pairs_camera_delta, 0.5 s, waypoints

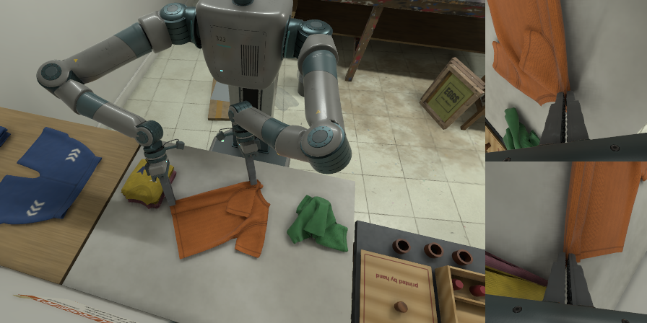R -254 143 911, 17 90 41, 20 37 -91, 4. L 39 72 948, 17 90 40, -20 -37 91, 4. Base. Camera 875, -2 -52 -85

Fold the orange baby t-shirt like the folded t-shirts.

R: position x=+0 y=+0 z=+4 rotation rx=+0.1 ry=-0.1 rz=+0.1 grip=+1 | L: position x=+0 y=+0 z=+3 rotation rx=+0.0 ry=-0.1 rz=+0.0 grip=-4 | base forward=+0 left=+0 turn_left=+0.0
